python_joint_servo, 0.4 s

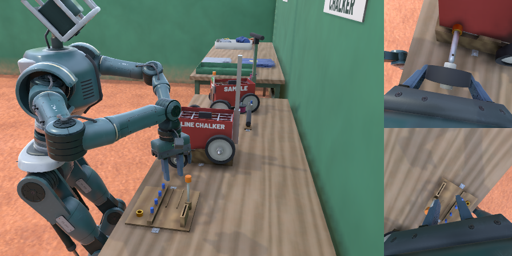R joints 76 68 -79 112 -100 91 104, 426 -330 942, 6 -6 -100, -87 -50 -2, 38. L joints 86 -8 -122 71 -95 86 157, 450 16 809, 11 47 -87, 97 -25 -1, 89. Torso joints 401. Base. Camera 419 -1205 1459, 7 92 -38, 100 -7 0
right.servo_j([1.335, 1.184, -1.376, 1.951, -1.748, 1.580, 1.807])
right.gripper.move(0.038)
left.servo_j([1.495, -0.143, -2.124, 1.231, -1.665, 1.500, 2.742])
left.gripper.move(0.089)
torso.move(0.401)
base.move(0.000, 0.000, 0.000)

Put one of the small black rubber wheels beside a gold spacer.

left.servo_j([1.522, -0.049, -2.140, 1.310, -1.685, 1.473, 2.730])
left.gripper.move(0.079)
